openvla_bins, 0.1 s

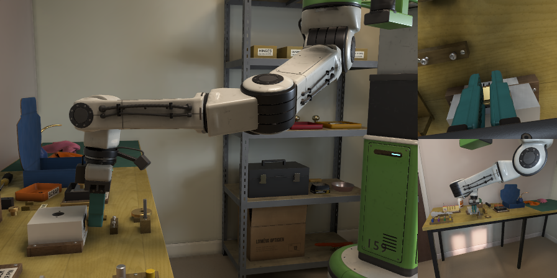R -238 169 799, -11 99 11, 21 14 -97, 13. Base. Camera 318, 1 -99 -13

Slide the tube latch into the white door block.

127 128 127 128 128 128 1 128 128 128
